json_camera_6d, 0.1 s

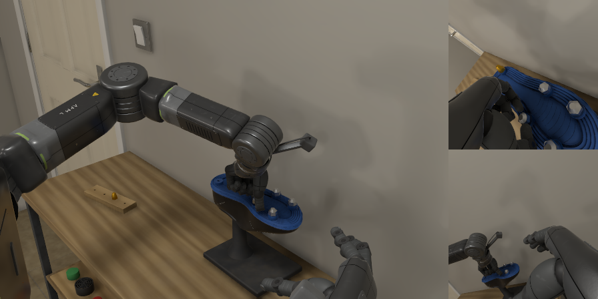R 106 144 687, -43 -15 89, 82 -47 31, 96, tips 15 -12 123, 21 106 124, 4 106 125, -13 107 122, -28 104 102. L 65 115 1111, 6 90 43, 19 41 -89, 11, tips 18 -28 106, 18 -65 108, 7 -44 74, -10 -40 66, -22 -40 59. Base. Camera 785, -6 -90 -43
{"right": {"position": [0.106, 0.144, 0.687], "rotation": [-0.375, -0.868, -0.326, 0.824, -0.473, 0.313], "gripper": 0.096, "thumb": [0.015, -0.012, 0.123], "index": [0.021, 0.106, 0.124], "middle": [0.004, 0.106, 0.125], "ring": [-0.013, 0.107, 0.122], "little": [-0.028, 0.104, 0.102]}, "left": {"position": [0.065, 0.115, 1.111], "rotation": [0.980, -0.133, 0.150, 0.192, 0.413, -0.890], "gripper": 0.011, "thumb": [0.018, -0.028, 0.106], "index": [0.018, -0.065, 0.108], "middle": [0.007, -0.044, 0.074], "ring": [-0.010, -0.040, 0.066], "little": [-0.022, -0.040, 0.059]}, "base": [0.000, 0.000, 0.000]}

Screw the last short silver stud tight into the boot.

{"right": {"position": [0.106, 0.145, 0.687], "rotation": [-0.376, -0.868, -0.326, 0.823, -0.474, 0.312], "gripper": 0.096, "thumb": [0.015, -0.012, 0.123], "index": [0.021, 0.106, 0.124], "middle": [0.004, 0.106, 0.125], "ring": [-0.013, 0.107, 0.122], "little": [-0.028, 0.104, 0.102]}, "left": {"position": [0.065, 0.115, 1.111], "rotation": [0.981, -0.131, 0.146, 0.188, 0.414, -0.891], "gripper": 0.010, "thumb": [0.017, -0.030, 0.106], "index": [0.018, -0.063, 0.108], "middle": [0.006, -0.043, 0.074], "ring": [-0.010, -0.040, 0.066], "little": [-0.022, -0.040, 0.059]}, "base": [0.000, 0.000, 0.000]}
